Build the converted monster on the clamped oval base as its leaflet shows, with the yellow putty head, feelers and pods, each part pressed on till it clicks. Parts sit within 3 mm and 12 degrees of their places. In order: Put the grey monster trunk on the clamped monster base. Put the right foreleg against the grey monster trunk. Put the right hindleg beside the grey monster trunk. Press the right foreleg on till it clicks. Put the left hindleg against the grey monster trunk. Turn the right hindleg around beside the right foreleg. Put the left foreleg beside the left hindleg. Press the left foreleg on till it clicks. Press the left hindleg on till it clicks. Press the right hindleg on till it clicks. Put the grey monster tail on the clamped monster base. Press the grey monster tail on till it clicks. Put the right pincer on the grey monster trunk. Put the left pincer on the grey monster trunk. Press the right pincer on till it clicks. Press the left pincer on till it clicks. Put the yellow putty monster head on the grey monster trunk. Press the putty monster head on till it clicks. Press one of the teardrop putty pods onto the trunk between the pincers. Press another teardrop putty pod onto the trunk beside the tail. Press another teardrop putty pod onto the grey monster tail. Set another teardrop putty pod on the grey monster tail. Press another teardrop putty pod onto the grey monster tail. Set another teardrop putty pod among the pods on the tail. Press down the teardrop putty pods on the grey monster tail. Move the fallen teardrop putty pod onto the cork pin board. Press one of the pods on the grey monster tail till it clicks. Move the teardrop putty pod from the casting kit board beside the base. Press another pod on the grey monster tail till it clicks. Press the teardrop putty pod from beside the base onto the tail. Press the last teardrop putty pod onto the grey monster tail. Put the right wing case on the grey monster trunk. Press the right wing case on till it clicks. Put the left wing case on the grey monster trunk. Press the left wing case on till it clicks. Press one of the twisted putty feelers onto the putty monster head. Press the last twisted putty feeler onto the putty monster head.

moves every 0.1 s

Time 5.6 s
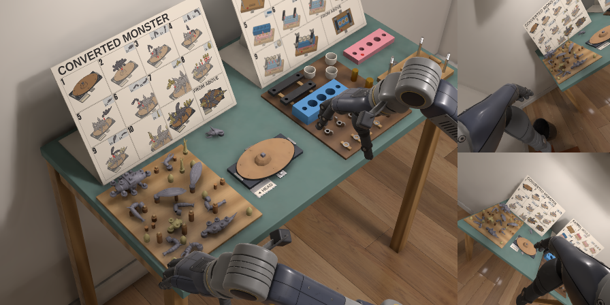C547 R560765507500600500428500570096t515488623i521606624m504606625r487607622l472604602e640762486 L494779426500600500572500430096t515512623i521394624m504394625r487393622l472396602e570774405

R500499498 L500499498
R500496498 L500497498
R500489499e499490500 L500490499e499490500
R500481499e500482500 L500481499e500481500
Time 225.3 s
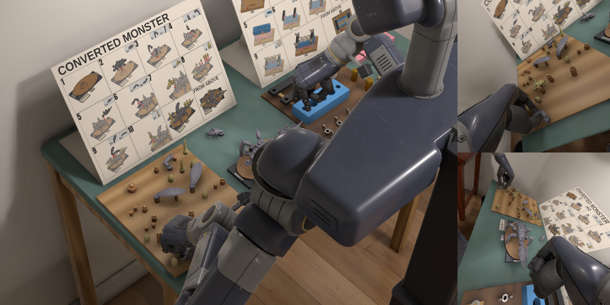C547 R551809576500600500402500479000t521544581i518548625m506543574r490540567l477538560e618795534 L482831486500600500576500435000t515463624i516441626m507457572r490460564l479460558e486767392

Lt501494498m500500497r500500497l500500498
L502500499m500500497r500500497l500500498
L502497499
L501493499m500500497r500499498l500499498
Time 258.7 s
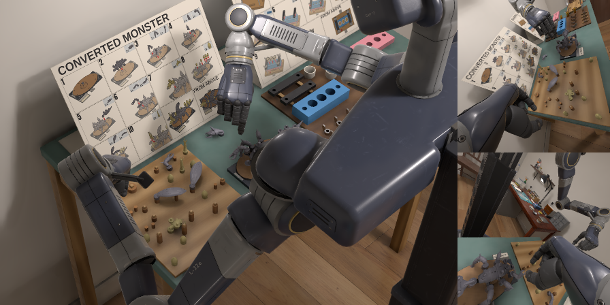C547 R511804554498597477492477403006t515531624i515562625m506543573r490540566l479539560e579769563 L449798495500600499481499402009t515470624i515436625m507456574r491460566l479461560e477770407

L501494492501504500500
L501496494501503500500
L501497496
hold
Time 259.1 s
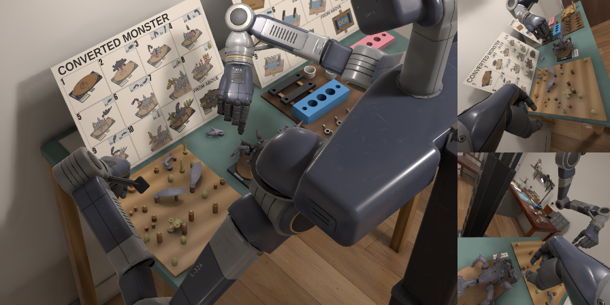C547 R511804554498597477492477403006t515531624i515562625m506543573r490540566l479539560e579769563 L449797493500600500478500403009t515470624i515436625m507456574r491460566l479461560e477770405

hold
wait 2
R499494499500503499500t500498500i500501500
R496490499500507498500
R491492500501514497500i500501500
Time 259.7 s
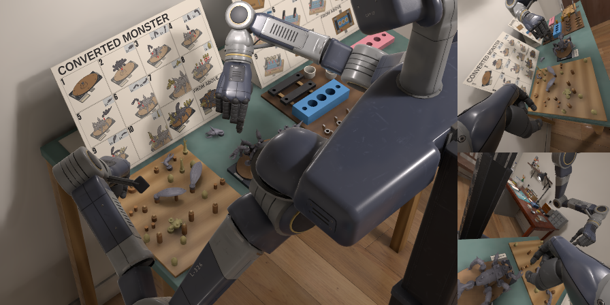C547 R510802554499597477489477403007t515531624i515563625m506543574r490540566l479539560e579769563 L449797493500600500478500403009t515470624i515436625m507456574r491460566l479461560e477769405

R487497500502520496500m500500501
R484500499502525495500
R482500499503528494500
R481499499503529494500e507507497
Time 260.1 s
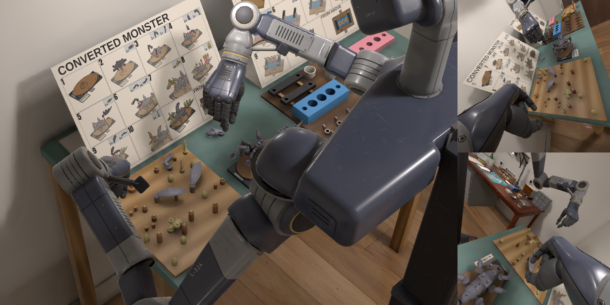C547 R503802554499598481453483414009t515530624i515563625m506543574r490540566l479539560e581772562 L449797493500600500478500403009t515470624i515436625m507456574r491460566l479461560e477769405

R480499499503530495500e507507497
R480499499503530496500
R481499499503530496500
R481500499503530496500
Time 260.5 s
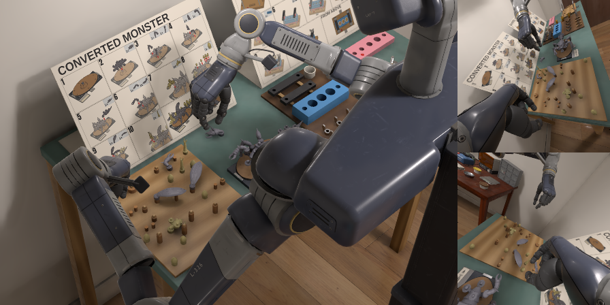C547 R493801554500599486418491443009t515530624i515563625m506543574r490540566l479539560e584775560 L449797493500600500478500403009t515470624i515436625m507456574r491460566l479461560e477769405

R480499499503530496500
R480499499503530497500
R480499499503530497500
R481500499503530497500
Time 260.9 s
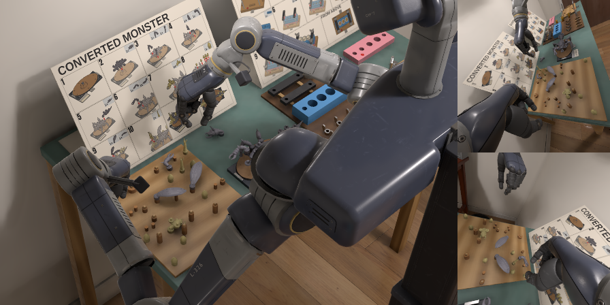C547 R484801554500600490401498484009t515530624i515563625m506543574r490540566l479539560e582777557 L449797493500600500478500403009t515470624i515436625m507456574r491460566l479461560e477769405

R481499499504530498500
R480499499504530498500
R480500499503530498500e478492494
R481501499503531499500e475490493
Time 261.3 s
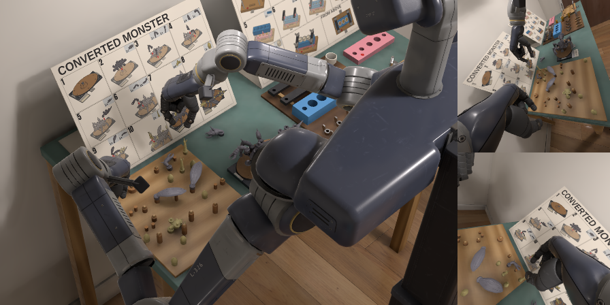C547 R475801554500600495404502529009t515530624i515563625m506543574r490540566l479539560e574775554 L449797493500600500478500403009t515470624i515436625m507456574r491460566l479461560e477769405

R481504499504530499500
R485521499503524500500
R490539499502517500500
R496545500501509500500
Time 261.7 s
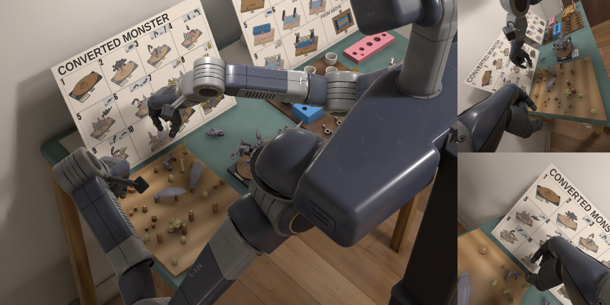C547 R467810554500600499421501561009t515530624i515563625m506543574r490540566l479539560e566774548 L449797493500600500478500403009t515470624i515436625m507456574r491460566l479461560e477769405

R500540500501503500500
R502531500
R502520500
R502510500
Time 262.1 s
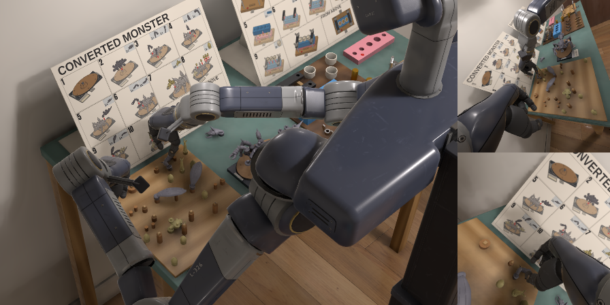C547 R467824554500600500423501563009t515530624i515563625m506543574r490540566l479539560e567778545 L449797493500600500478500403009t515470624i515436625m507456574r491460566l479461560e477769405

hold
hold
hold
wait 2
R502498500
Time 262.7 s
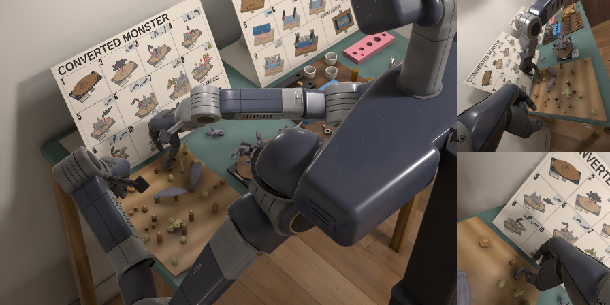C547 R467825554500600500422500563009t515530624i515563625m506543574r490540566l479539560e567778545 L449797493500600500478500403009t515470624i515436625m507456574r491460566l479461560e477769405

hold
hold
hold
R502506500500501501500
R502511501
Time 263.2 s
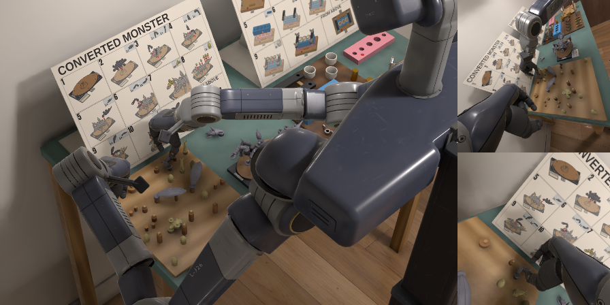C547 R467826554500600500423500564009t515530624i515563625m506543574r490540566l479539560e567778545 L449797493500600500478500403009t515470624i515436625m507456574r491460566l479461560e477769405

R502513500
R502511500500501500500
R502509500
R501506500
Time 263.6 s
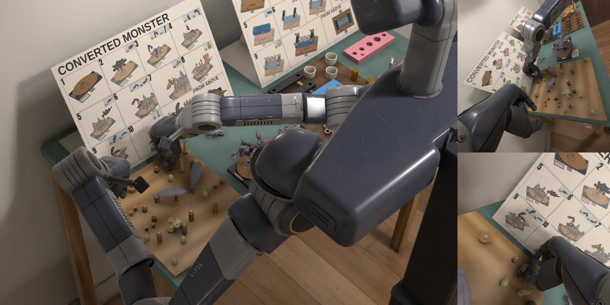C547 R468831554500600500424500564009t515530624i515563625m506543574r490540566l479539560e567779543 L449797493500600500478500403009t515470624i515436625m507456574r491460566l479461560e477769405

R501503500
hold
hold
Rt500504500i500497500
Rt500505500i500496500
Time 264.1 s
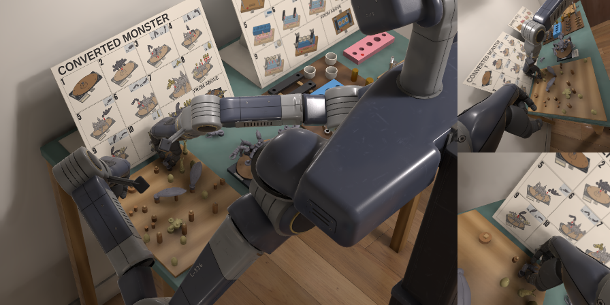C547 R467832554500600500424500565009t515529624i515563625m506543574r490540566l479539560e567779543 L449797493500600500478500403009t515470624i515436625m507456574r491460566l479461560e477769405

hold
Rt500506499i500496500
Rt500507499i500496500
Ri500496500
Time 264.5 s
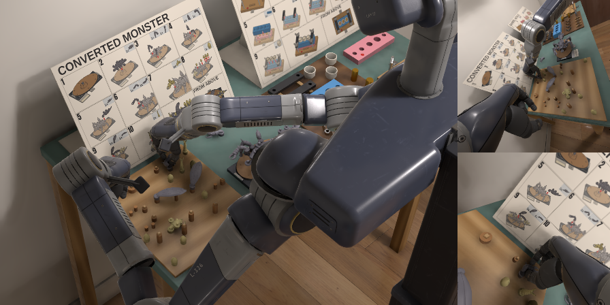C547 R468832554500600500424500565003t515533625i516558625m506543574r490540566l479539560e567779543 L449797493500600500478500403009t515470624i515436625m507456574r491460566l479461560e477769405

Ri501495500
Rt501502499i501498499m500500499
Rm500500498r500500498l500500498
Ri500499499
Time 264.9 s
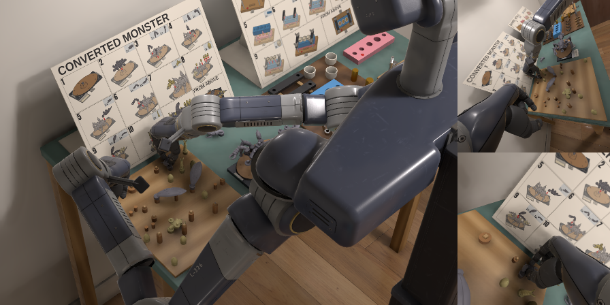C547 R467832554500600500424500565001t515534624i516557625m506543574r490540565l479539559e567779543 L449797493500600500478500403009t515470624i515436625m507456574r491460566l479461560e477769405

Rm500500498r500500498
R502498499
R502495499e499497504
R501490500m500500499r500500499l500500499
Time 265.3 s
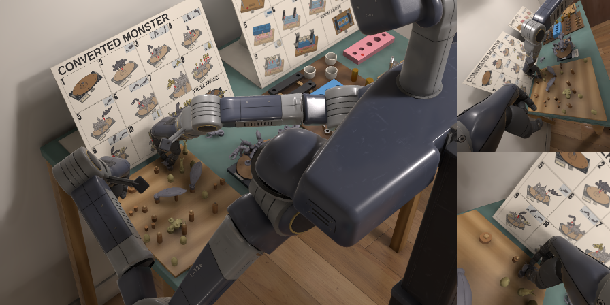C547 R468831554500600500424500565001t515534624i516557625m506543572r490540564l479539558e567779544 L449797493500600500478500403009t515470624i515436625m507456574r491460566l479461560e477769405

R501484501
R502476500
R502467499500499500500m500500499
R505460498499493500500
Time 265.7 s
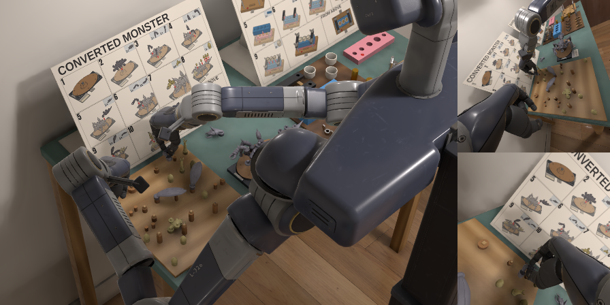C547 R468821554500600500423500564002t515534624i516557625m506543571r490540563l478539557e567777546 L449797493500600500478500403009t515470624i515436625m507456574r491460566l479461560e477769405

R510460498499487499500
R516474497498479498500
R521490495497473497500e519501514
R522499494496470497500e520502513
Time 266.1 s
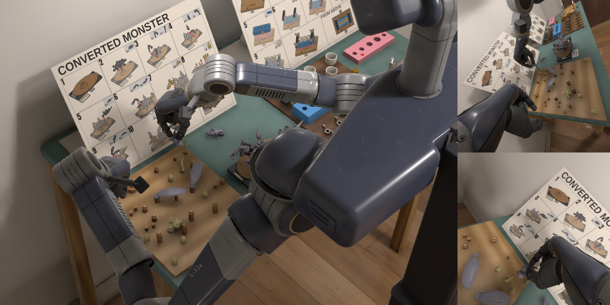C547 R474810552503600497408503539002t515534624i516557625m506543571r490540563l478539557e573777551 L449797493500600500478500403009t515470624i515436625m507456574r491460566l479461560e477769405

R522500494496469498500e518502511
R522501494495469498500
R522500494495469499500
R522500494494469499500
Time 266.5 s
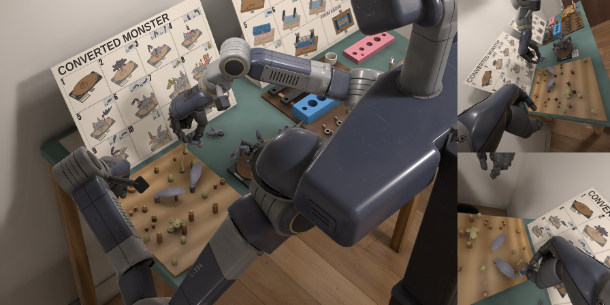C547 R483810550507600494400507493002t515534624i516557625m506543571r490540563l478539557e580778555 L449797493500600500478500403009t515470624i515436625m507456574r491460566l479461560e477770405

R522500494494469499500
R522500495494469499500
R523500495494470500500
R522500494493470500500
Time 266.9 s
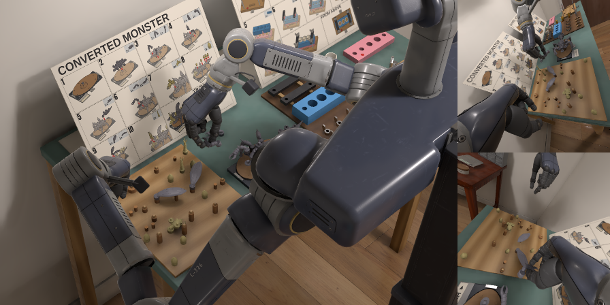C547 R492810547512599490414505449002t515534624i516557625m506543571r490540563l478539557e581776558 L449797493500600500478500403009t515470624i515436625m507456574r491460566l479461560e477770405

R522500494493470500500
R522500494492470500500
R522500494492470501500
R522500494492470501500
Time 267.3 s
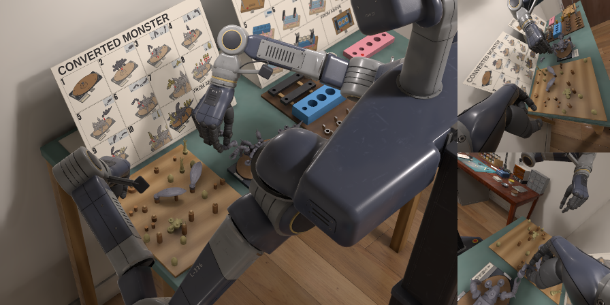C547 R502810544517597485446496416002t515534624i516557625m506543571r490540563l478539557e578773559 L449797493500600500478500403009t515470624i515436625m507456574r491460566l479461560e477770405

R522500494492470501500e486487503
R522500494491470502500
R522500494491470502500
R522500494491470502500
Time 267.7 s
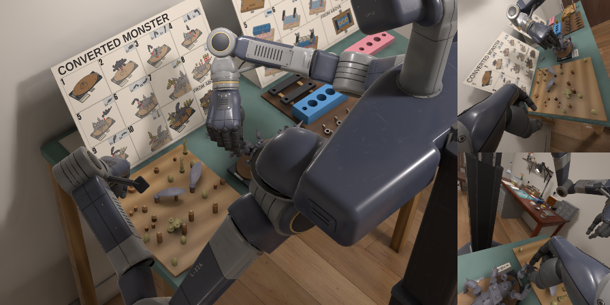C547 R511810542522596481488483402002t515534624i516557625m506543571r490540563l478539557e572769559 L449797493500600500478500403009t515470624i515436625m507456574r491460566l479461560e477769405

R521499494491471503500e488487503
R520499494491474503500e491479511
R518502496492478502500e492474513
R512510498495486501500e491481507
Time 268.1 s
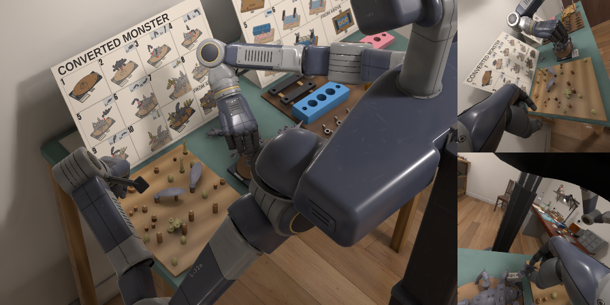C547 R519811539526594478527471408002t515534624i516557625m506543571r490540563l478539557e569761563 L449797493500600500478500403009t515470624i515436625m507456574r491460566l479461560e477770405

R505518499498494501500e492494498
R502518499e494501494
R502514499
R502508499
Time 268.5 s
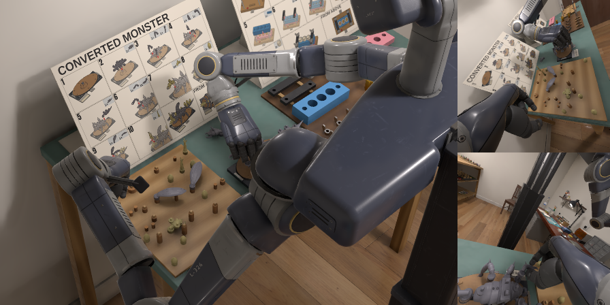C547 R520818539526594478532470410002t515534624i516557625m506543571r490540563l478539557e566760562 L449797493500600500478500403009t515470624i515436625m507456574r491460566l479461560e477769405

hold
hold
hold
R501499500499500500500
R501498500498500501500
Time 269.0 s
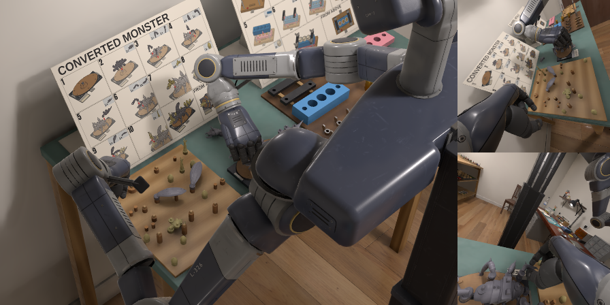C547 R520819539527594477532469411002t515534624i516557625m506543571r490540563l478539557e566761561 L449797493500600500478500403009t515470624i515436625m507456574r491460566l479461560e477769405

R501498500498499501500
R501499500498499501500
R501499500498499501500
Rt499502500i500497499
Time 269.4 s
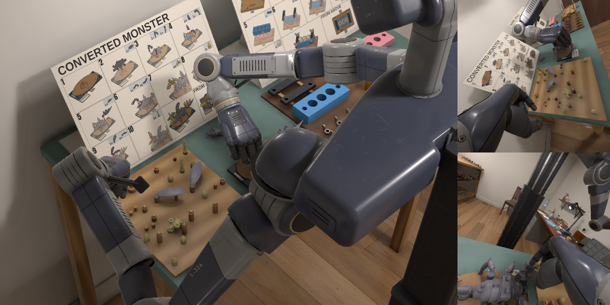C547 R520818539526593474534467412002t515534624i516557625m506543571r490540563l478539557e566761561 L449797493500600500478500403009t515470624i515436625m507456574r491460566l479461560e477769405

hold
hold
R502501499
R502502499
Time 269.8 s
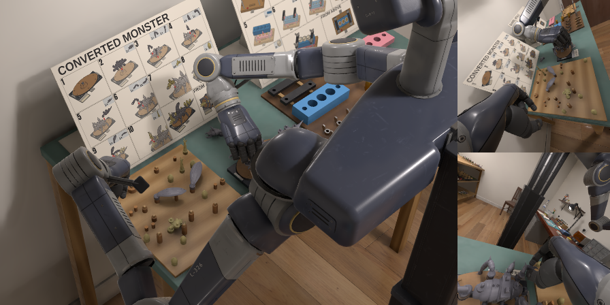C547 R520818539526593474534467412002t514533625i516557625m506543571r490540563l478539557e566761561 L449797493500600500478500403009t515470624i515436625m507456574r491460566l479461560e477769405

R501503500
R501503500
R502502500499500501500
R502502500
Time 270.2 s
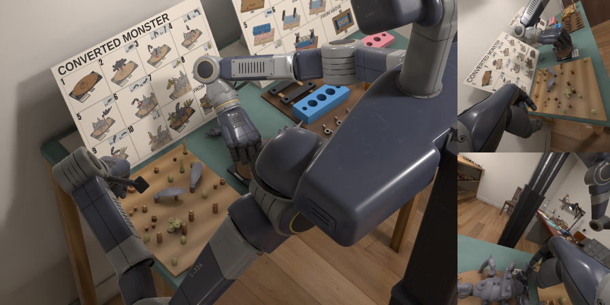C547 R520820539525593474534466412001t514534625i516557625m506543571r490540563l478539557e565761560 L449797493500600500478500403009t515470624i515436625m507456574r491460566l479461560e477769405

R502501501500500500500
hold
hold
R501497500
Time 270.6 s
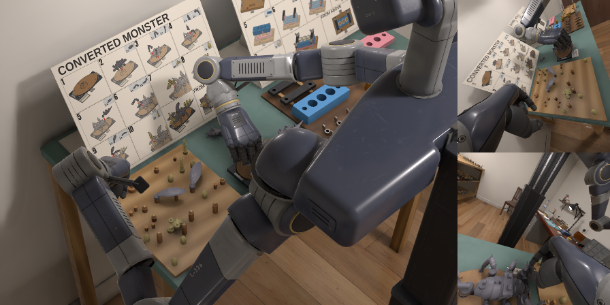C547 R520820539525593474534466412001t514534625i516557625m506543571r490540563l478539557e565761560 L449797493500600500478500403009t515470624i515436625m507456574r491460566l479461560e477769405

R501495500
R502494500
R502494499
hold
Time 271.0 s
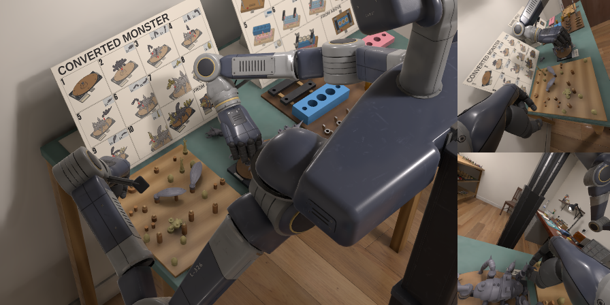C547 R520818539525593474534466412001t514534625i516557625m506543571r490540563l478539557e566761561 L449797493500600500478500403009t515470624i515436625m507456574r491460566l479461560e477769405

hold
Rt501503499i500499500
hold
hold
